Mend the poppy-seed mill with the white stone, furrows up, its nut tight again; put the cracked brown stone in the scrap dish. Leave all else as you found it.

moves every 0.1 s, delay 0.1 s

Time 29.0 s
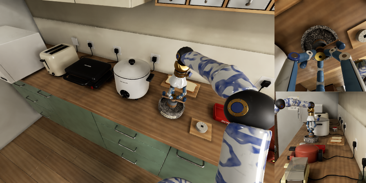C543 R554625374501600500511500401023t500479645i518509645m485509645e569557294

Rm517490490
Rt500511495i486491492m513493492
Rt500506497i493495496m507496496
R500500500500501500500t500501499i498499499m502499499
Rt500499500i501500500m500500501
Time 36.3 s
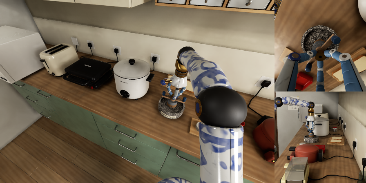C543 R554625374500600501516499599022t500481645i516511645m484510646e548553293

R500499499500447500500t500515493i485487491
R500499499500446500500
R500499499500446500500
R500499499500447500500
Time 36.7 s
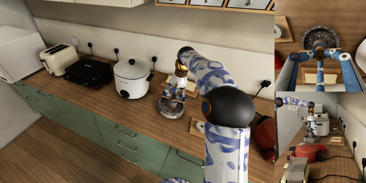C543 R554625375500600500439500579022t500481645i516510645m484510646e552553293

R500499499500447500500
R500499499500446500500
R500499499500447499500
R501499499500447499500
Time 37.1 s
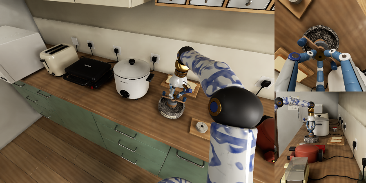C543 R554624375500600500400500509022t500481646i516510645m483510646e556553293

R501499500499446500500
R501499500499447500500
R501499500500447500500
R500499500500447500500
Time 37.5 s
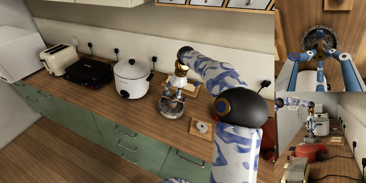C543 R554624375500600500425500434022t500481646i516510645m484510646e560554293

R500500500500447500500
R500500500500454500500
R500501500500467500500e512504501
R499500500500477500500e526511504
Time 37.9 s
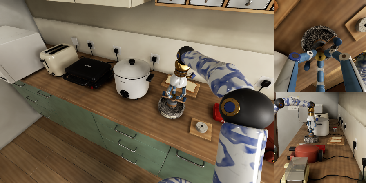C543 R554624375500600500492500400022t500480646i517510645m484510646e564555293

R500497500500487500500i485488491m517487489e523511503
R501495500
R500496500t500514493i487490492m515488490
Rt500511495i491492495m511490493
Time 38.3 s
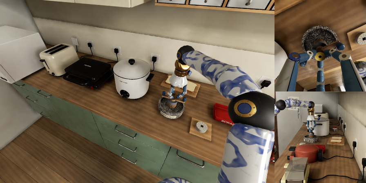C543 R554623374500600500514500401022t500480646i517509645m484510645e571558294

hold
Rm511491494
R500498500i491493495
R500489500500504500500
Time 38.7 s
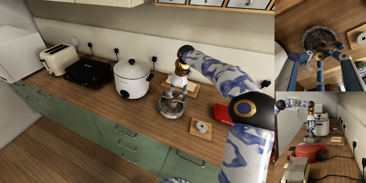C543 R554623375500600500514500401023t500480646i517509645m484509645e571558294

R499480498500508500500
R499480487500512500500
R499484476500516500500t500514494i489492494m513489492
R499492464500518500500t500516493i487491493m515488491
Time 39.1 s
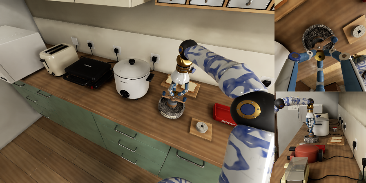C543 R554616371500600500500500400023t500480646i517509645m484509645e570555292

R498498456500519500500t500517491i485489491m517487489
R499500452499519500500
R499502453499518500500
R498506457499518500500t500517492
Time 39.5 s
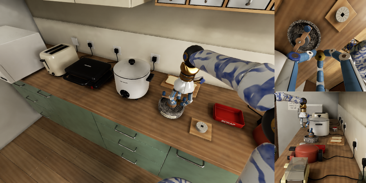C543 R553615352500600501471501404022t500480646i517509645m484509645e568543274

R498512463499519500500
R499523476500519501500
R500534488500518501500
R501541495499518500500
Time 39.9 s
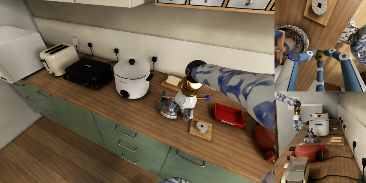C543 R553623339500600501445501416022t500480646i517509645m484509645e561536260

R500544499499518500500
R500542500500517500500
R500538500501515500500
R500530500501511500500
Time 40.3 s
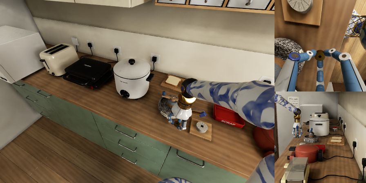C543 R553642338500600500425500434022t500480646i517509645m484509645e564538267

R500521500500507500500
R500516499500504500500
R500513499m516486490
R500507500t500512495i492493496m510490494
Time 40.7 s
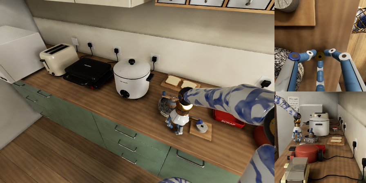C543 R553652338500600500419500442022t500480646i517509645m484509645e566541272

Rt500512494i491492495m511489493
Rt500515493i489491494m513488492
Rt500516492i486490492m515487490
R500500500t500517492i485489492m516486490
hold
Ri486489492
hold
R500500500
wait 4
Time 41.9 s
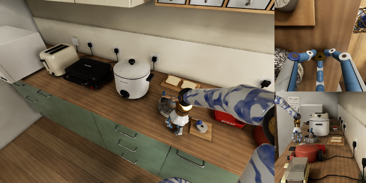C543 R552652338500600500419500441022t500480646i517509645m484509645e566541272

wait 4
R500502500t500510496i492494496m509492495
R500503500t500501500i499499500m501499500
R500503500500501500500t500499500i501500500m499500500
Rt500499500i501501500m499501500
R500502500500501500500t500498500i502501500m498501500
R500499500t500498500i502501500m498501500
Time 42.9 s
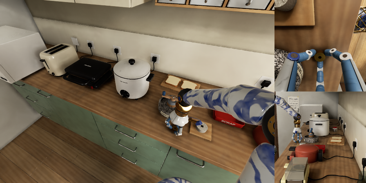C543 R552653338500600500418500442026t500478646i519510645m482510646e566542273

R500490500500503500500t500491500i508504500m491505500
R500478500500505500500t500485501i512507501m486508501
R500467500500506500500t500482501i516509501m483510501
R500459500500507500500i512507501
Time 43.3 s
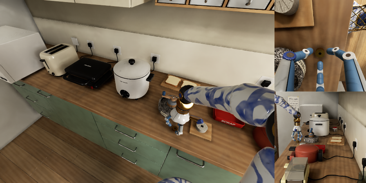C543 R552646338500600500415500447049t500466647i527515646m472516646e565540270

R500454500500509500500t500494500
R500452501500510500500i503502500
R501452507499511500500
R501456515499511500500
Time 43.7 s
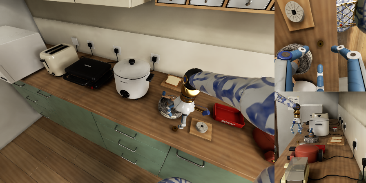C543 R553625338500600501409501459069t500457647i537521647m463521647e560536261

R501471529500512500500
R502487543500512500500
R503499550500511500500
R502504550500510500500
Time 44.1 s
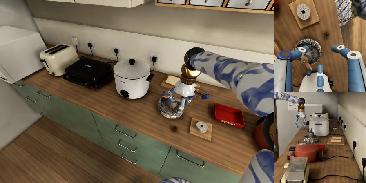C543 R553615353500600500403500476069t500457647i537521647m463521647e562539269

R501505545501509500500
R502506539501508500500
R502505529501506500500
R501503520501504500500
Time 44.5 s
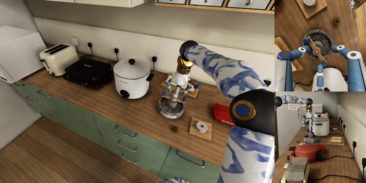C543 R554617371500600499401500489069t500457647i537521647m463521647e564551288

R500501510
R500501503
hold
hold
R500511500500499500500
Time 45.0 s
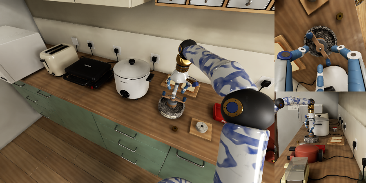C543 R554617375500600500400500491069t500457647i537521647m463521647e564555293

R500523501500498500500
R501529501
R501531500
R500526500
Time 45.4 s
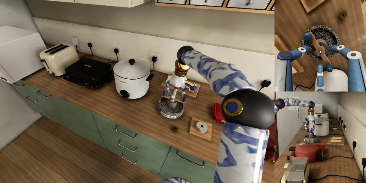C543 R554626375500600500401500489069t500457647i537521647m463521647e565556294

R500520500
R500510499
hold
R500500500
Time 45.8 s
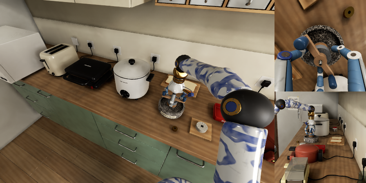C543 R554635375500600500401500489069t500457647i537521647m463521647e566557295

hold
Rt500503500i497499500m503499500
Rt500509500i493496500m507496500
R500499500500499500500t500506500i495498500m505498500
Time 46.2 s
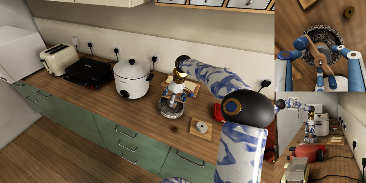C543 R554635375500600500401500489069t500458647i537521647m463521647e566557295

Rt500507498i491495498m509495498
Rt500503500i498499500m502499500
R500500500500499500500t500501500i501500500
Rt500509498i489493497m511494497
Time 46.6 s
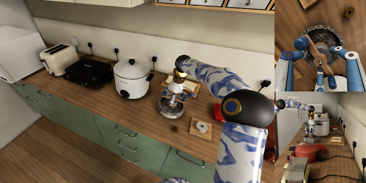C543 R554635375500600500401500488055t500465646i531518646m470518646e566557295

R500500500500499500500t500519494i477486491m523487491
R500498500t500525490i469482485m530483485
R500489499
R500479499500501500500
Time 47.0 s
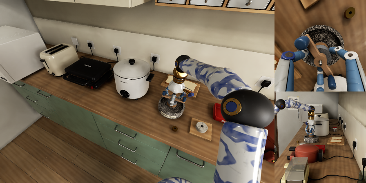C543 R554634375500600500401500487051t500467646i530517646m471517646e566557295

R500471500i471483486
R498466499500501500500t500522491
R492469490
R483477480
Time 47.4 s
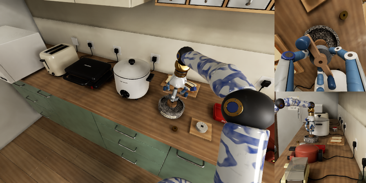C543 R554623375500600500401500488051t500467646i529518646m471517646e564555293

R475490472
R470502466
R468508464
R469511465
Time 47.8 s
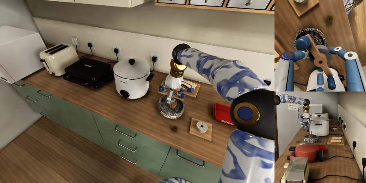C543 R544618363500600501401500488051t500467646i529518646m471517646e561546283

R472519468
R476528472
R482536479
R488541487
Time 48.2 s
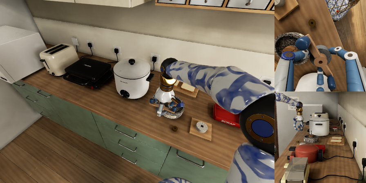C543 R531627349500600501401500488051t500467646i529518646m471517646e556541274

R494540494i472482485
R498536497500499500500
R500528499
R501520500
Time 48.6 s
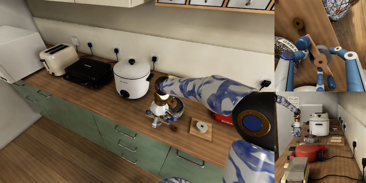C543 R528645345500600500401500488051t500467646i529518646m471517646e556543279

R501514500
R500511500
R500506500
hold
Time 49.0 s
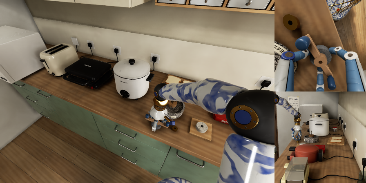C543 R528652345500600500401500487051t500467646i529518646m471517646e557545282

hold
R500500500
Ri473482487m529485486
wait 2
R500499500
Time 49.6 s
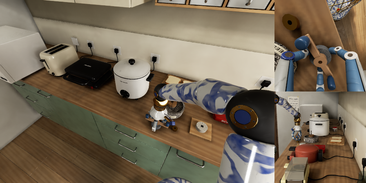C543 R528652345500600501401500487051t500467646i529517646m471517646e557545282

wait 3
R500501500t500516495i479487492m521489492
R500503500500501500500t500505499i494496499m507497499
Rt500499500i501500500m499500500
Rt500499500i501501500m499501500
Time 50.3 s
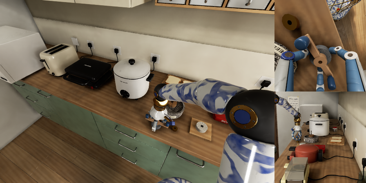C543 R528652346500600501401500488053t500466646i530517646m471517646e557545282

R500502499500501500500t500498500i501501500m499501500
R500499499t500498500i501501500m498501500
R500491500t500494500i505503500m494503500
R500480500t500494500i506503500
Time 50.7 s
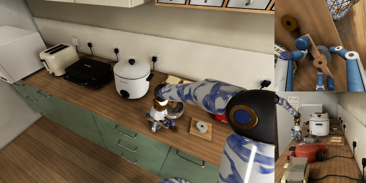C543 R528652345500600500401500489057t500463646i532518646m468519646e557545282

R500470500500499500500i504502500
R500462500
R502457502
R504456504
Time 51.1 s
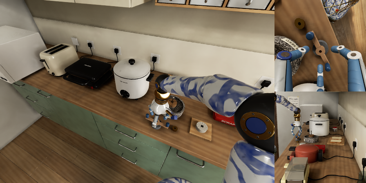C543 R528637345500600501401500488068t500458646i536521646m464521646e556542276

R511461513
R519468522
R526481529
R530492533
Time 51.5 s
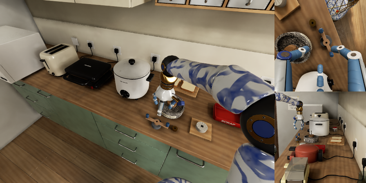C543 R534622352500600501401500488068t500458646i536521646m464521646e557541274

R532500535
R531502534500501500500
R527502530
R523502525
